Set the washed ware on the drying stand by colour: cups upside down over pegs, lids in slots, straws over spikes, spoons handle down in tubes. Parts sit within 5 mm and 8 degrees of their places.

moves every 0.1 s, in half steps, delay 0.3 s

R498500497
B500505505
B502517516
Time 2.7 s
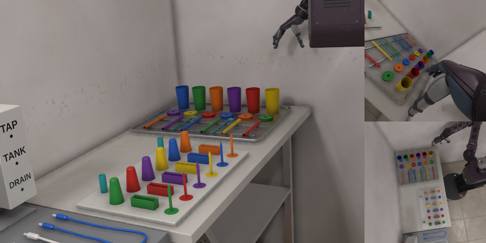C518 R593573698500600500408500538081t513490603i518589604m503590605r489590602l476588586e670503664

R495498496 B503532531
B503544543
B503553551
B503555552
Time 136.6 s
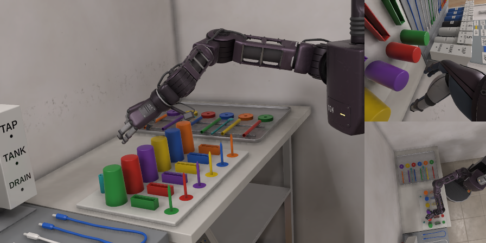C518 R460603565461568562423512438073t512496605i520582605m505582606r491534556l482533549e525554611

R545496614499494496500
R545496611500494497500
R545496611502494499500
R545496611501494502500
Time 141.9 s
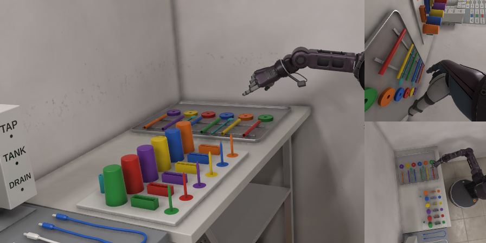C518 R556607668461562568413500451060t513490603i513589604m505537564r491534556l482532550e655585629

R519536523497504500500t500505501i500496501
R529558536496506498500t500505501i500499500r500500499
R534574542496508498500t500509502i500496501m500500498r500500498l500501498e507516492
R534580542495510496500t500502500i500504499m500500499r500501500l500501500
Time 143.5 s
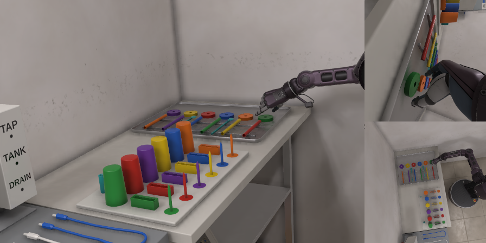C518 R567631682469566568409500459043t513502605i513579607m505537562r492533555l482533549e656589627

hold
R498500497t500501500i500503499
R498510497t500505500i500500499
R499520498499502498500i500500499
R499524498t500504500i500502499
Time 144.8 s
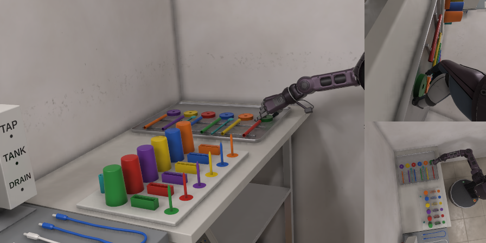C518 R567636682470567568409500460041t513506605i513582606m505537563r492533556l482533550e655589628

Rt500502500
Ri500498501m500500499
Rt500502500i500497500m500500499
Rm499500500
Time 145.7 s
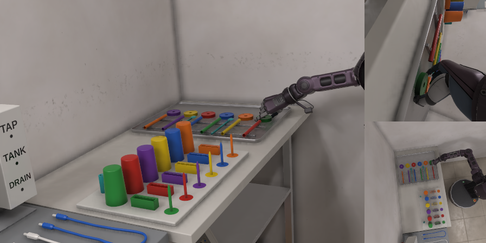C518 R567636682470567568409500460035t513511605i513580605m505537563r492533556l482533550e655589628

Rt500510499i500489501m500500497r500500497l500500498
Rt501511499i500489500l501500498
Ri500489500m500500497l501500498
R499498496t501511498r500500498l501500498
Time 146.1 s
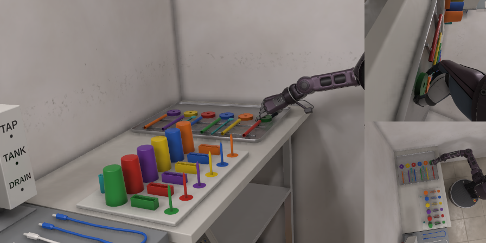C518 R567636682470567568409500460034t513511604i513578606m505537562r492533555l482533550e655589628

R493484488497500502500t500511499m500500497r500500498l500500498
R486468478494502502500r500500498l500500498e503494500
R471456454486506501500e498490504
R456454431480510500500m500500498r500500498l500501498e493486508
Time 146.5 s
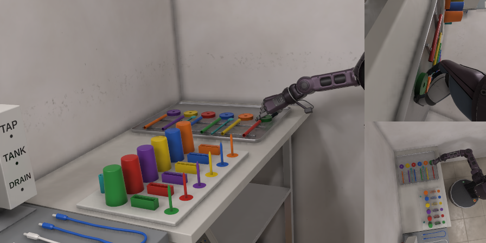C518 R567636682470567568409500460033t513512604i512577606m505537559r492533552l483533547e655589628

R443452413476512501500e481490511
R438452406471512501500e471494514
R437454405471512501500m500500498r500501498l500501499e463492517
R439460404471512501500e457488519
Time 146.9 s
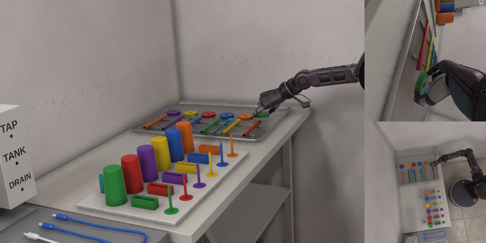C518 R561628671472573562407496464033t513511605i512577606m505537556r492533550l482534545e654587629

R439466404471514501500e449478523
R437468402468514501500m500501499r500501499e439460525
R437472402468512501500e433450524
R436478400471512501500e427446522
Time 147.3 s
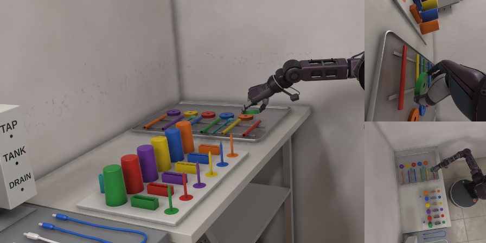C518 R550621655476582551405490472033t512511605i512577606m505537554r492534548l482535543e648586631

R435482399471512501500
R435486399471512501500r499501500
R436488400470512503500
R436488400470512503500
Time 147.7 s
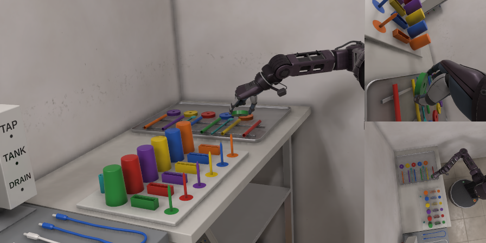C518 R537615633480592534402484485033t512511605i512577606m505538553r492535547l482535543e631574637

R438488399471512501500
R438490399471514501500e402456483
R436492400471514501500
R436490400471512501500
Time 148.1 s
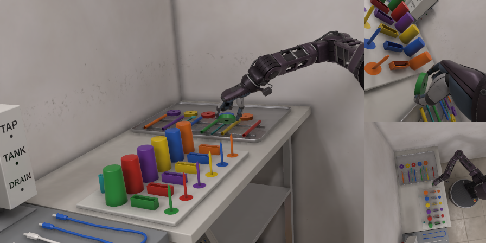C518 R524613613481597516402481496033t512511605i512577606m505538553r491536547l482535543e612566637

R439490401471512501500
R440490402470512503500
R439490401470512503500e415490456
R438492399471512501500e416494450
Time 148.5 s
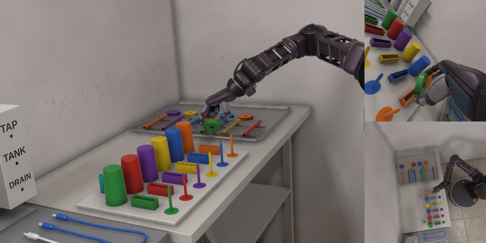C518 R511612592482598499402482509033t512512605i512577606m505538553r491536547l482535543e593559631

R439494401472512503500e421500447
R439500401472512503500
R439504401472512503500
R439508401471514501500
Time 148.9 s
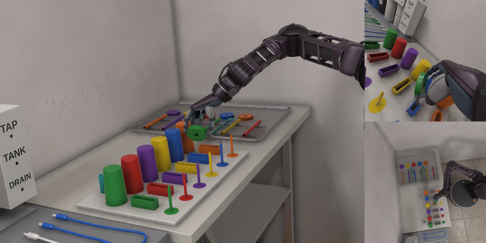C518 R500610575480597483403484519033t512512605i512577606m505538553r491536547l482535543e580558624

R441512400471514501500e434526432
R439516401472512503500e439530428
R440520402472512503500e445538426
R441524404471512504500e451544424
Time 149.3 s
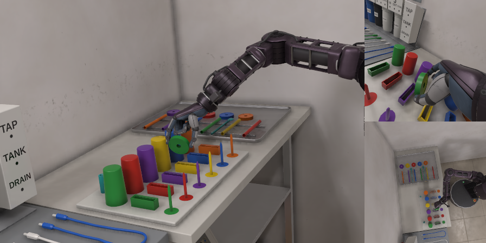C518 R486611552477591465406489532033t512512605i512577606m505538553r491536547l482535543e562563608

R444526407472512503500
R448524414475512503500
R459520431480510503500
R470516450487508502500
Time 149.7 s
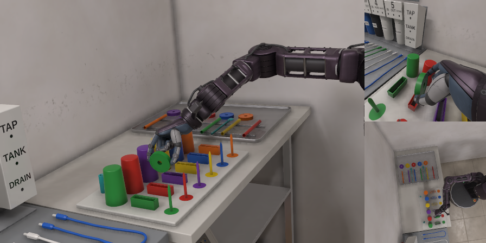C518 R474615532473582450409495541033t512512605i512577606m505538553r491536547l482535543e552570592

R484508475494504502500
R494502489
R499498498498500501500
hold
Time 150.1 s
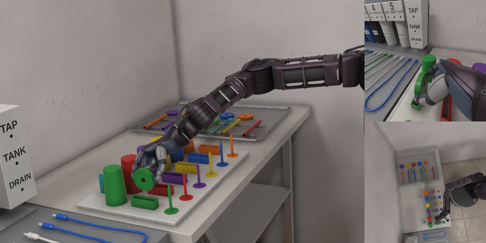C518 R467619520469575442411500546033t512512605i512577606m505538553r491536547l482535543e548576583

hold
R503504500498502501500
R504508502495504504500
R504514502495504504500
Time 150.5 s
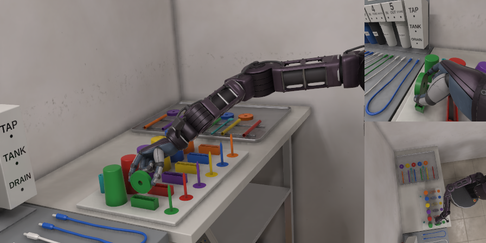C518 R466619519469574441412500547033t512512605i512577606m505538553r491536547l482535543e548577581

R503518500495504504500
R503522498
R503522498e500510497
R503522498
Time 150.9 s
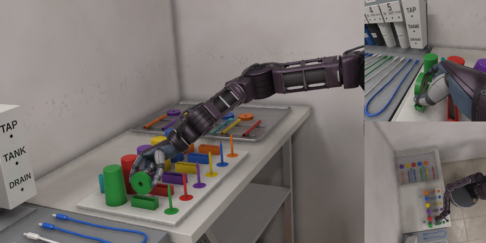C518 R466621519466572440413500549033t512512605i512577606m505538553r491536547l482535543e548579582

R502522499
R502520499
R502516499
R502510499
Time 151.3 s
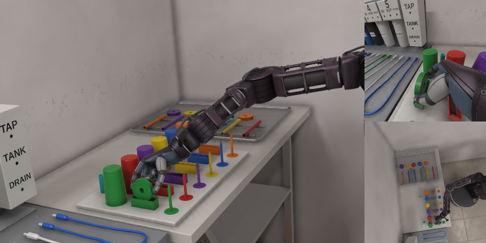C518 R466625519465571439413500550033t512512605i512577606m505538553r491536547l482535543e548582582

hold
Rt499510499i502490501
hold
hold
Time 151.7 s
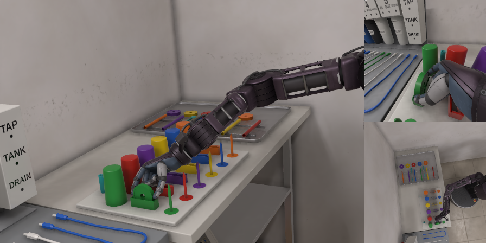C518 R466629519465571439413500550033t513512605i512577606m505538553r491536547l482535543e549584581

R500500497500498500500t500505499i500495500
Rt501500500i499500500
Rt501498500i499502500
R502494499t501496500i499504500
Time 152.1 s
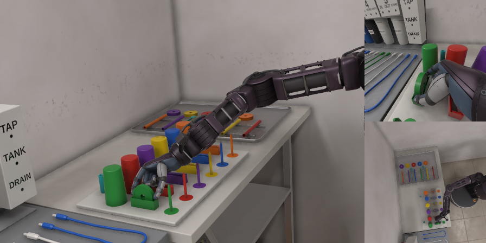C518 R466629519465571439413500550033t512511605i514577606m505538553r491536547l482535543e549584581

R502478509503500500500t500485500i500510498m500499502r500500501l500500501
R504458522504500502500t500484500m500499506r500499504l500499503
R513438538510494503500t500489500i500502500m500499506r500499503e511450544
R523422551519488506500m500500505r500499505l501498503e516432558
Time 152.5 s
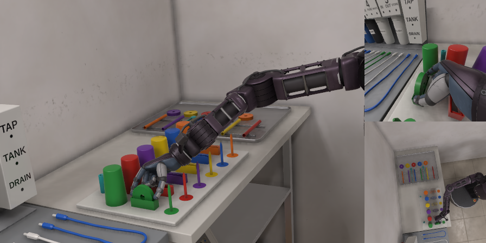C518 R466629519466571439413500549037t513509605i513580606m505538553r491536547l482535543e549584581

R532416563525484507500m500500504l501499503e526424568
R536418573529482509500r500499504l501499502e536428573
R540420577530480507500m500500502r500500502e541428569
R542428581530478507500r500500502l500500501e550432567
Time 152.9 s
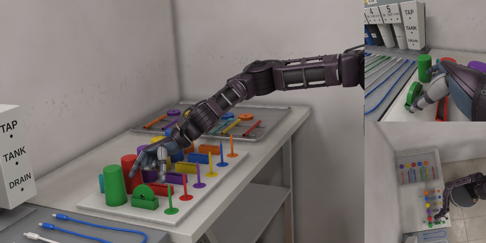C518 R468618527466575442411495546055t513494605i513586605m505536559r491534551l482533546e550575589

R542426581530478507500l500500501
R544430582530480507500
R542438581529480509500l500500501
R539448573526482508500
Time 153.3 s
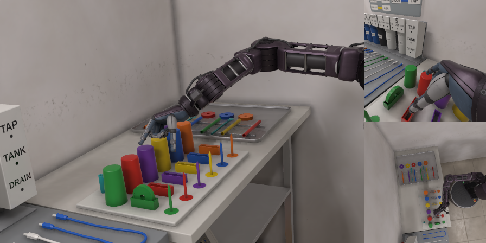C518 R476601545469584455406481529054t513494605i513585605m505536562r491534555l482532549e561558606

R531464559521486505500
R523476541514490502500
R511488522508496501500e518488511
Re508492504
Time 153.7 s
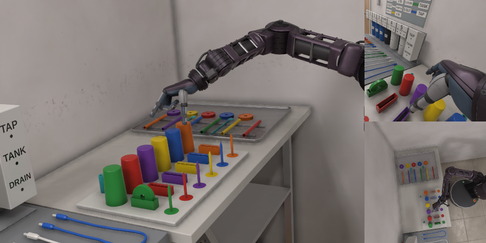C518 R483591559469589467405472514054t513494605i513585605m505537562r491534556l482532550e571553615

hold
hold
hold
hold
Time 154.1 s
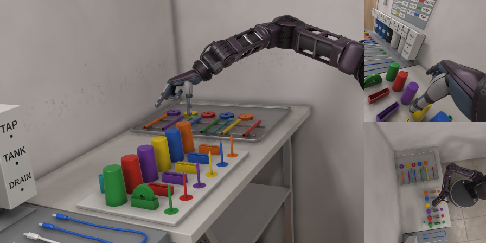C518 R486588565469591471405470508054t513494605i513585605m505537562r491534556l482532550e575550618

hold
R505500496
hold
hold
R502498499
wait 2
